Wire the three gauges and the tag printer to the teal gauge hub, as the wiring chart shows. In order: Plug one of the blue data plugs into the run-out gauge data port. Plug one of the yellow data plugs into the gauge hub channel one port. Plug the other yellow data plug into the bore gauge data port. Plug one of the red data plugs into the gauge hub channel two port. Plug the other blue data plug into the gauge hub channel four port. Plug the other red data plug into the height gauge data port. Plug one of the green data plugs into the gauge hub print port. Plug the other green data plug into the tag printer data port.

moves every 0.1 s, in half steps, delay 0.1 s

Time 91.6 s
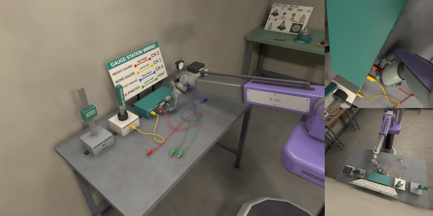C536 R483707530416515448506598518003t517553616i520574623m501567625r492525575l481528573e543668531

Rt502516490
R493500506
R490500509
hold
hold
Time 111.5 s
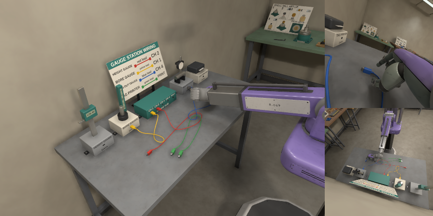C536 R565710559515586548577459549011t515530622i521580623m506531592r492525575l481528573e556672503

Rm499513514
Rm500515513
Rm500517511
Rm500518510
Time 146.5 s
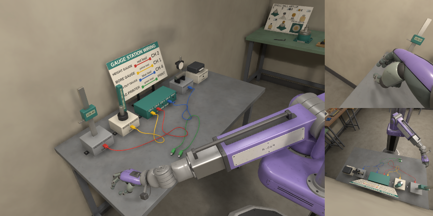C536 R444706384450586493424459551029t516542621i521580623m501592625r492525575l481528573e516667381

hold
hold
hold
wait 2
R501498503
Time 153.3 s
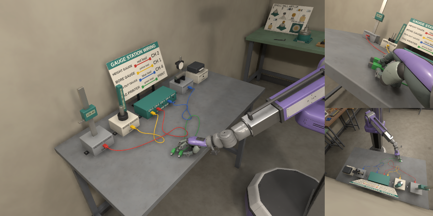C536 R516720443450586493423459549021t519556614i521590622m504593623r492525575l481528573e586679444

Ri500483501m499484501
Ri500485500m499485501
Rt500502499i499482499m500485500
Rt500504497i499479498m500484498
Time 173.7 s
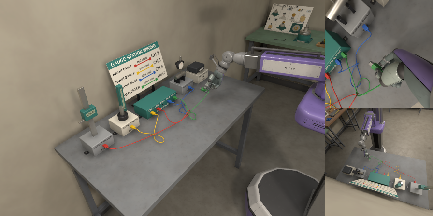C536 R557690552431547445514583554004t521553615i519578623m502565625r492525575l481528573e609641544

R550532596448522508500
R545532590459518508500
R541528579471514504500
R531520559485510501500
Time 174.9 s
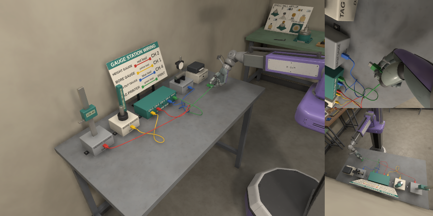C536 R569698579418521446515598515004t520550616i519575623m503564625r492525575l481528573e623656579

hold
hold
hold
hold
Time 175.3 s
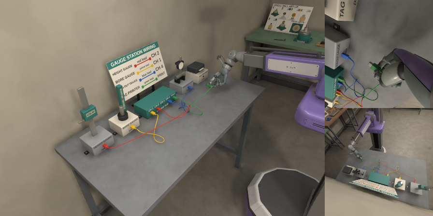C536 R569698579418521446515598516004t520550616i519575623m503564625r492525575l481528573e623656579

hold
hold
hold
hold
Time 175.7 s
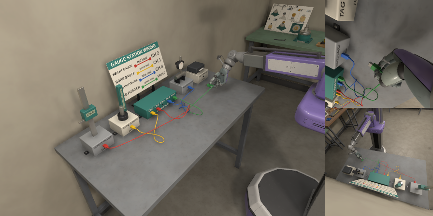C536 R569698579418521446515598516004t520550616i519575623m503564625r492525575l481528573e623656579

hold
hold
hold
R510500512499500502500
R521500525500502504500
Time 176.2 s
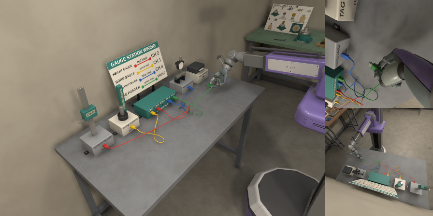C536 R569698579418521446515598516004t520550616i519575623m503564625r492525575l481528573e623656579

R528500538502502505500
R531500544504500506500
R531504548504500506500
R528504545504500508500
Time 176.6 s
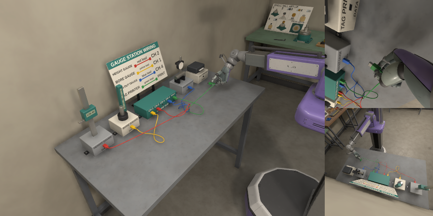C536 R574698586417519447512598517004t520550616i519575623m503564625r492525575l481528573e628657584

R527506547504500508500
R525506548504500508500
R522508549504502508500
R520510548504502508500
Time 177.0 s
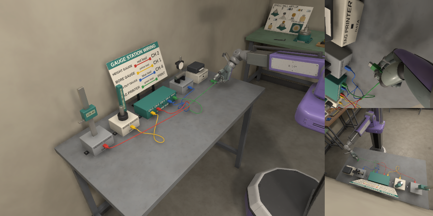C536 R579700596416516448507598519004t520550616i519575623m503564625r492525575l481528573e633660592

R516514549505500510500
R513516552505500510500
R508516548505502510500
R503516544505502508500
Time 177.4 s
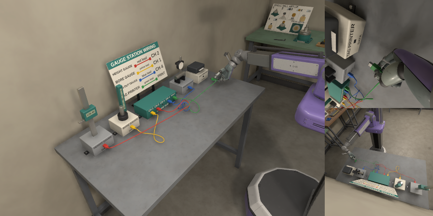C536 R582703606415512448500598522004t520550616i519575623m503564625r492525575l481528573e637664601

R498512533505502508500
R497508525
R500504513501500503500
hold
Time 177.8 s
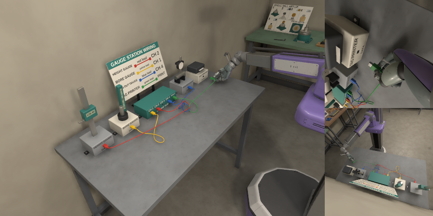C536 R582705614414509450495597525004t520550616i519575623m503564625r492525575l481528573e638669607

hold
hold
hold
hold
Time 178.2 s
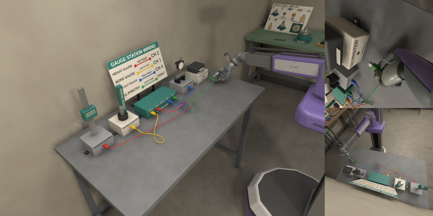C536 R582706614414508449495597525004t520550616i519575623m503564625r492525575l481528573e638669608

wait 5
R490500509502500501500
R478504519503500499500
R469506527503500499500
R469504527503500499500
R474502522503500499500
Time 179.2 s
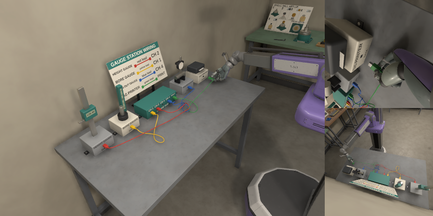C536 R578707618414510449496597526004t520550616i519575623m503564625r492525575l481528573e635670611

R480502518503502499500
hold
hold
R503498499
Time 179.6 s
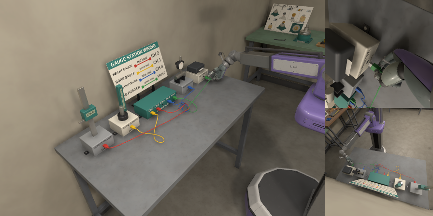C536 R573708622414511450496596527004t520550616i519575623m503564625r492525575l481528573e630670614

hold
R502498501
R499498502
R499498504503500499500
R496498505
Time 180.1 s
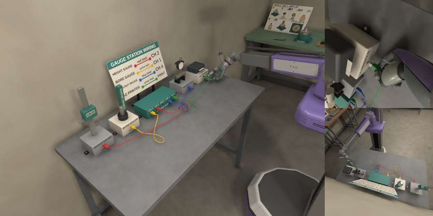C536 R573708622414511450497596527004t520550616i519575623m503564625r492525575l481528573e630670614

R496498505
R495498507
R496498505
R497498503
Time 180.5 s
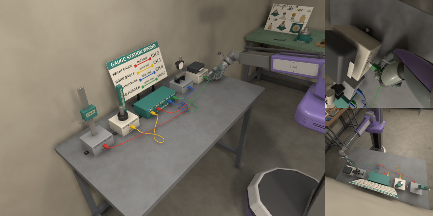C536 R572708623414512450497596528004t520550617i519575623m503564625r492525575l481528573e629670615

hold
hold
hold
R497498503
R492500505
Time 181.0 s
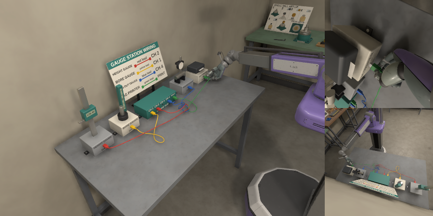C536 R572708623414512450497596528004t520550617i519575623m503564625r492525575l481528573e629670616

R488500508
R490500509
R491498507t500513493
Rt500511494
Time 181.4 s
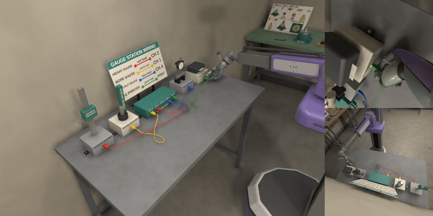C536 R570708625414512450497596528004t519550617i519574623m502564625r492525575l481528573e627670617

Rt499510495
Rt498509496
Rt497509496
R494498504t496509495i501488498m502492497
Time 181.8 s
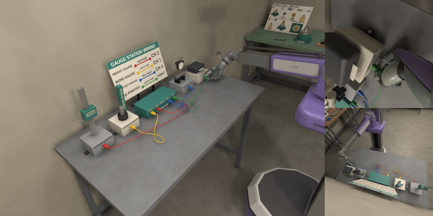C536 R570708625414512450497596528005t519548617i519573623m502563625r492525575l481528573e627670617

R492500505
R488500508
R486498510
hold
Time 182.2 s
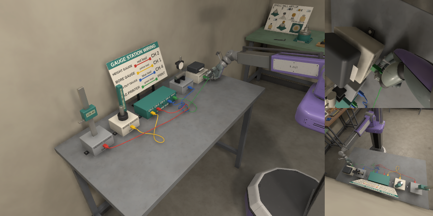C536 R570708625414512450497596528005t518548617i519573623m502562624r492525575l481528573e626671618

R489498507501500503500t499509496
Rt499508496
Rt499507497
Rt498507497
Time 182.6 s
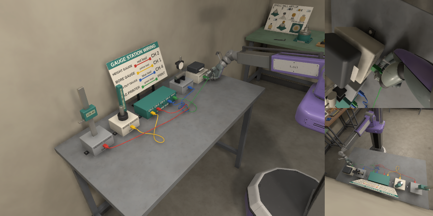C536 R569708625414512450497596527005t519548617i519573623m502562624r492525575l481528573e626671618

R488498508t497506497i500487498
Rt496506497i500486497
R486498508
R486498508
R492498505
R495498502
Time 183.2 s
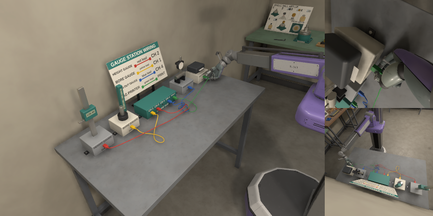C536 R569708625415512449497596527005t518546617i518571622m502561624r492525575l481528573e626671619

R501498498
R506496496
R507496494
Rt498506497
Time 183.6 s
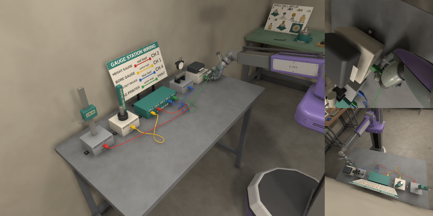C536 R570708625414512450497596528005t519546617i519571622m503561624r492525575l481528573e627671618

Rt497506497
Rt496506497
Rt494502499i500491498m500498499
Rt487481506i499517500m500512500
Rt482469506i498521499m500510499
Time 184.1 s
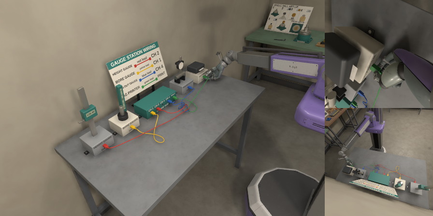C536 R570708625414511450497596528007t518545618i519572622m503561624r492525575l481528573e627671617

Rt488469505i498521498m501510498
Rt503497501i500507499m501512499
Rt510513500i501497501m501516501
Rt510517498i501493501m500520502
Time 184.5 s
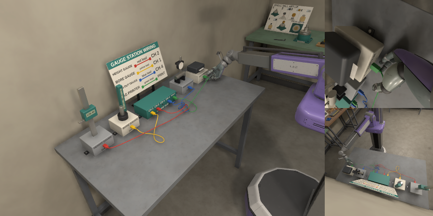C536 R570707624414512450497596528046t507521624i517592622m504571622r492525575l481528573e627670617

Rt506510498i501494501m499522502
R503506503m497522501
Rm496521500
Rm495516498
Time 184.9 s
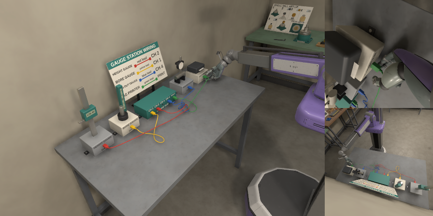C536 R570707624414512450497596528035t515534622i519586623m504583626r492525575l481528573e627670617

Rm496510497
Rm497509496
Rm498509496
R512506507m499509496
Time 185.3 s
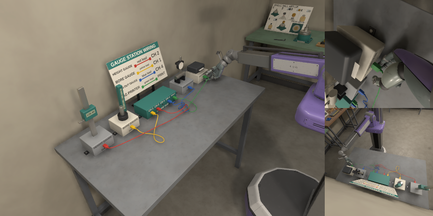C536 R570707624414512450497596529033t515535622i519585623m502580625r492525575l481528573e627669617

R525500514500500500500m500510497
R540488519m501514499
R552472522m501519500
R546448513m501513501
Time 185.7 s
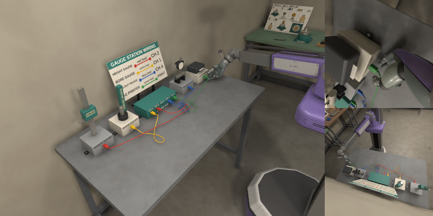C536 R575705627414513450497596529037t515535622i519585623m503589622r492525575l481528573e630668618

R533422497t500503500i501500500m501499502
R519412488t500505499m500491501
R516412485t500506499i502500500m500490500
R511436489m500494499
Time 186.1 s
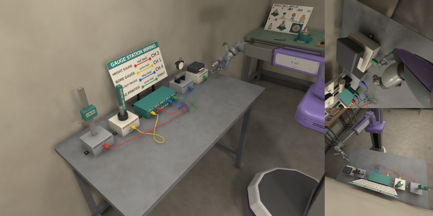C536 R581690627414513450497596529035t515538622i520585623m504590624r492525575l481528573e637656618

R507468494t500503500
hold
Rm500499500
Rt500498500i500495500m500496500r499501506l502501502
R513490488t500478500i500491500m500490500r496535541l497516526
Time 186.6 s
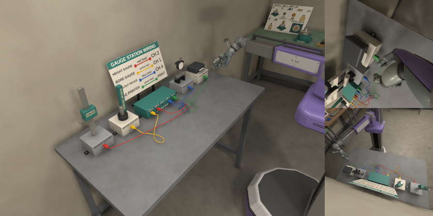C536 R582684626414512450497596529029t515541622i521585623m504586623r492525575l481528573e638649617

R530478471t500475500i500495500m500495500r494552543l491547534
R548468456t500476500i500502500m500501500r497545529l490551525
R558462449t500483500i500508500m500508500r499532508l495537507
R558460447t500487500i500510500m500510500r501519501l499520497
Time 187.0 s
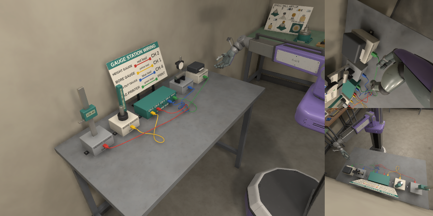C536 R587680621414512450497596529046t515519622i521579623m504580623r487570618l473567608e643646612

R556460448t500488500i500511499m500511500r500516501l501515496
R552466453t499489500i500510498m500511500r500512500
R545472461t500489500i500510498m500511500r500513500l500511496
R533478470t500489500i500510497m500511500r500510500l499510495
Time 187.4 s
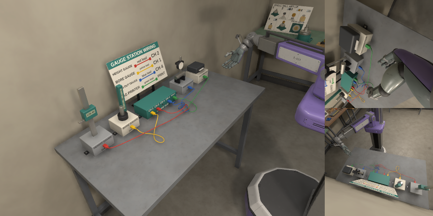C536 R599673611414512451497596529075t515502622i521593622m504593623r488591620l472591604e653640601

R525482479t500491500i500508498m500509500r500507501
R516488487l500505497
Rr500502500
Rr500503499
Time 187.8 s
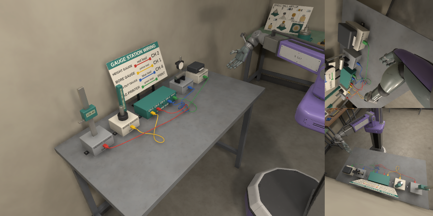C536 R604669606414512450497596529093t515491622i521603619m504605623r487602620l471601599e658637596

R500500500r500503499
hold
hold
hold
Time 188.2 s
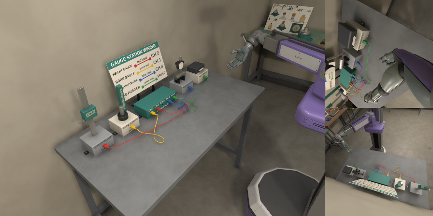C536 R604669606414512450497596529093t515490622i521603619m504605623r487605619l472602598e658637596

hold
hold
hold
hold
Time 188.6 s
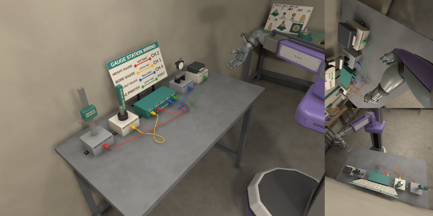C536 R604669606414512450497596529093t515490622i521603619m504605623r487605619l472602598e658637596

hold
hold
hold
hold
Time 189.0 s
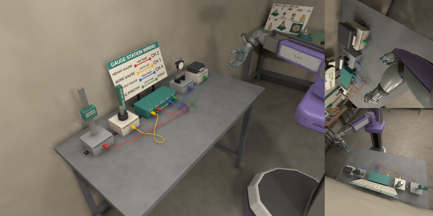C536 R604669606414512450497596529093t515490622i521603619m504605623r487605619l472602598e658637596

done
